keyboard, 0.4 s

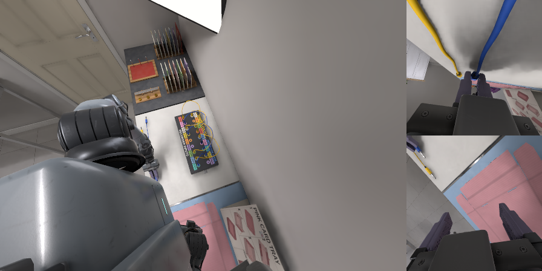R -85 766 -159, -27 96 5, 95 28 -17, 94. L -321 966 83, 22 63 -75, 96 -1 27, 15. Head 64 68. Camera 993, 0 93 37, 100 0 0

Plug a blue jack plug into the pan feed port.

L> d29 r40 s3 i16 e10 l5 x15
